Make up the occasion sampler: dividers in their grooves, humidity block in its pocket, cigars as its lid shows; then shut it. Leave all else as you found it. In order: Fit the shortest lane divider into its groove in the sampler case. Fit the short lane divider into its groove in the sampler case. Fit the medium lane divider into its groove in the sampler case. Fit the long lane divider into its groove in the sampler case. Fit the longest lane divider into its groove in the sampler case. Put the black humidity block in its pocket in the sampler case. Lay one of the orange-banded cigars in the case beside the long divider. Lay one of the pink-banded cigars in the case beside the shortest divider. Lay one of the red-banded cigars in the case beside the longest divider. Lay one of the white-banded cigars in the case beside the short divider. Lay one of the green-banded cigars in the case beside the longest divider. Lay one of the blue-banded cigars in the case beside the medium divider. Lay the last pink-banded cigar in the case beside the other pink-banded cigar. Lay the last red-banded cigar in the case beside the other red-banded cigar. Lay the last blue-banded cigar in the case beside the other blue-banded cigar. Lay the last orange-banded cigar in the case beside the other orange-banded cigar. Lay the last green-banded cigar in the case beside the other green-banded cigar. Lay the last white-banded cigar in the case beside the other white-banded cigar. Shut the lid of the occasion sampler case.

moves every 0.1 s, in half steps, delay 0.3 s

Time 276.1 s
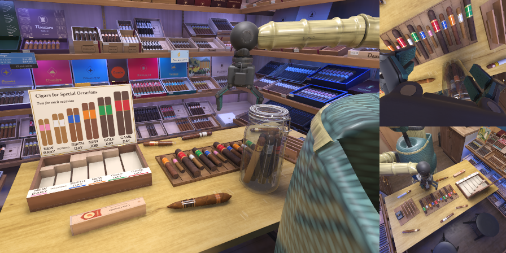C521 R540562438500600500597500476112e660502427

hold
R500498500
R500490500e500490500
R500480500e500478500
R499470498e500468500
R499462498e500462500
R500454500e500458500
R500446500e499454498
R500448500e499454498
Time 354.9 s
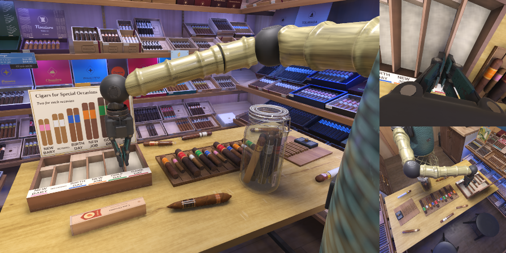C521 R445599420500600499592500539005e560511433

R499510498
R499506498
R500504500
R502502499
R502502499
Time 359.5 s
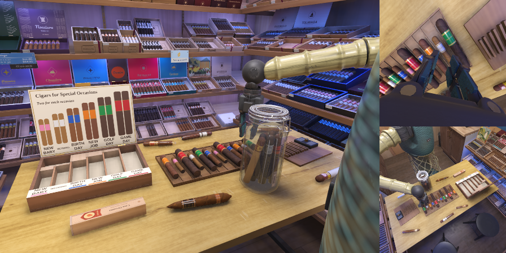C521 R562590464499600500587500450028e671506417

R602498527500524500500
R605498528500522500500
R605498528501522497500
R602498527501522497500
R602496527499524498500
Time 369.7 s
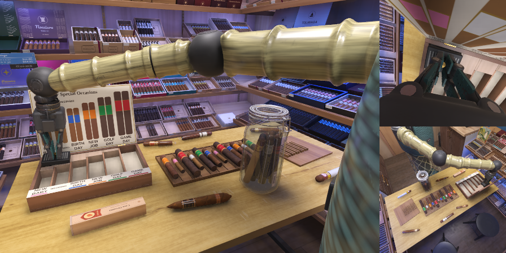C521 R389594421493600504592505539008e511516404

R496510502497500493500
R497508499
R500508500
R500508500
R500508500
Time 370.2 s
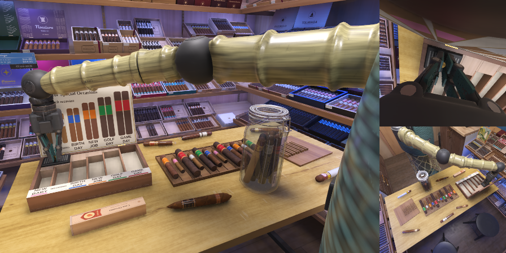C521 R388597422501600500592499539008e504519398

R499508498
R499508498
R500508500
R500508500
hold
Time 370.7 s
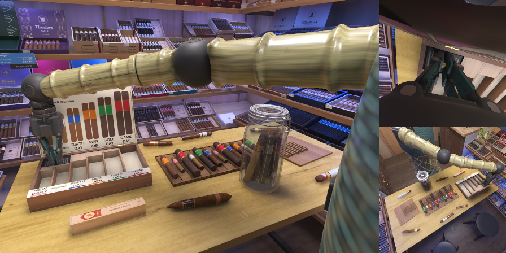C521 R388599421501600500592499539008e504520397

hold
R500500500500500500514
hold
hold
hold
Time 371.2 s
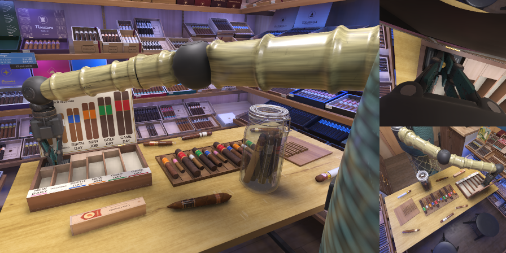C521 R388601421501600500592499539008e504521397

R502498499
R502484499
R500466500
R519452503
R544446506
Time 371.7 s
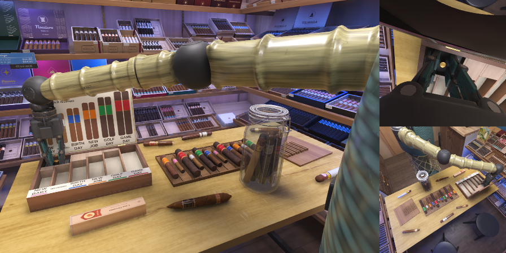C521 R388600421501600500592499539022e504520397

R573462515
R595486519e599484582
R608504520
R610506519
R610504519497498499500
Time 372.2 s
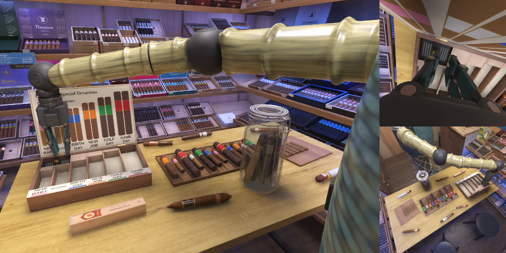C521 R397590423500600501592499539022e514513408

R610504519497498499503
R610504519
R610504519
R610504519
R609506517e608500531
